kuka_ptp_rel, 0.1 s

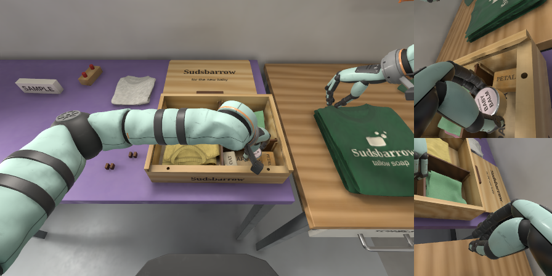R joints 64 92 -52 104 126 -62 -3, 506 -324 181, 0 0 -100, 70 71 0, 4, tips 13 31 105, 18 48 106, 3 48 105. L joints 78 20 -69 102 69 -82 71, 428 -130 70, 0 0 -100, -64 77 0, 38, tips 13 -11 105, 18 -62 105, 3 -62 105. Torso joints 220. Base. Head 0 45. Camera 153 -2 514, 59 0 -81, 0 -100 0

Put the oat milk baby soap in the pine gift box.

R: GRIP(3.9)
L: PTP_REL {A1 -0.26, A2 -0.09, A3 -0.14, A4 -0.18, A5 -0.36, A6 0.24, A7 -0.16}
L: GRIP(23.6)
